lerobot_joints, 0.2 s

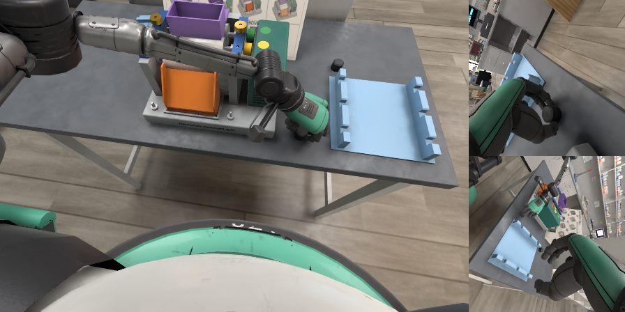R joints 147 114 -104 105 117 -98 -84, 332 -483 1123, 45 -4 -89, 16 99 3, 38, tips 15 21 124, 24 73 125, 6 73 125, -10 40 66, -21 39 60. L joints 88 21 -108 100 81 -31 -30, 403 -114 840, 28 -8 -96, 26 96 0, 28, tips 15 -24 124, 24 -67 126, 6 -67 125, -10 -40 66, -21 -39 59. Torso joints 268. Base. Head 9 60. Camera 106 10 1299, 41 8 -91, 15 -99 -2
{"right_j1.pos": 147.0, "right_j2.pos": 114.4, "right_j3.pos": -104.2, "right_j4.pos": 104.6, "right_j5.pos": 117.4, "right_j6.pos": -98.4, "right_j7.pos": -84.1, "right_grip.pos": 39, "right_thumb_x.pos": 15.4, "right_thumb_y.pos": 20.6, "right_thumb_z.pos": 124.3, "right_index_x.pos": 23.6, "right_index_y.pos": 73.2, "right_index_z.pos": 125.2, "right_middle_x.pos": 6.0, "right_middle_y.pos": 73.2, "right_middle_z.pos": 125.0, "right_ring_x.pos": -10.2, "right_ring_y.pos": 39.9, "right_ring_z.pos": 66.3, "right_little_x.pos": -21.4, "right_little_y.pos": 38.9, "right_little_z.pos": 59.6, "left_j1.pos": 88.0, "left_j2.pos": 21.2, "left_j3.pos": -107.7, "left_j4.pos": 100.3, "left_j5.pos": 81.0, "left_j6.pos": -31.2, "left_j7.pos": -30.5, "left_grip.pos": 29, "left_thumb_x.pos": 14.8, "left_thumb_y.pos": -23.8, "left_thumb_z.pos": 124.2, "left_index_x.pos": 23.7, "left_index_y.pos": -67.0, "left_index_z.pos": 125.6, "left_middle_x.pos": 6.4, "left_middle_y.pos": -67.0, "left_middle_z.pos": 125.3, "left_ring_x.pos": -9.8, "left_ring_y.pos": -40.1, "left_ring_z.pos": 65.9, "left_little_x.pos": -21.3, "left_little_y.pos": -38.9, "left_little_z.pos": 59.3, "t1.pos": 268.0, "forward.pos": 0.0, "left.pos": 0.0, "turn_left.pos": 0.0, "pan.pos": 8.7, "tilt.pos": 60.0}

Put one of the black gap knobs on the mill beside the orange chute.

{"right_j1.pos": 147.0, "right_j2.pos": 114.4, "right_j3.pos": -104.2, "right_j4.pos": 104.6, "right_j5.pos": 117.4, "right_j6.pos": -98.4, "right_j7.pos": -84.2, "right_grip.pos": 39, "right_thumb_x.pos": 15.4, "right_thumb_y.pos": 20.2, "right_thumb_z.pos": 124.3, "right_index_x.pos": 23.4, "right_index_y.pos": 73.7, "right_index_z.pos": 125.5, "right_middle_x.pos": 6.0, "right_middle_y.pos": 72.8, "right_middle_z.pos": 125.4, "right_ring_x.pos": -10.2, "right_ring_y.pos": 39.9, "right_ring_z.pos": 66.5, "right_little_x.pos": -21.2, "right_little_y.pos": 39.0, "right_little_z.pos": 59.8, "left_j1.pos": 88.0, "left_j2.pos": 21.2, "left_j3.pos": -107.7, "left_j4.pos": 100.3, "left_j5.pos": 81.0, "left_j6.pos": -31.2, "left_j7.pos": -30.5, "left_grip.pos": 12, "left_thumb_x.pos": 14.8, "left_thumb_y.pos": -22.8, "left_thumb_z.pos": 124.2, "left_index_x.pos": 23.7, "left_index_y.pos": -61.0, "left_index_z.pos": 125.6, "left_middle_x.pos": 6.4, "left_middle_y.pos": -62.0, "left_middle_z.pos": 125.3, "left_ring_x.pos": -9.9, "left_ring_y.pos": -40.2, "left_ring_z.pos": 65.7, "left_little_x.pos": -21.0, "left_little_y.pos": -38.9, "left_little_z.pos": 59.3, "t1.pos": 268.0, "forward.pos": 0.2, "left.pos": 0.0, "turn_left.pos": 0.0, "pan.pos": 8.7, "tilt.pos": 59.9}
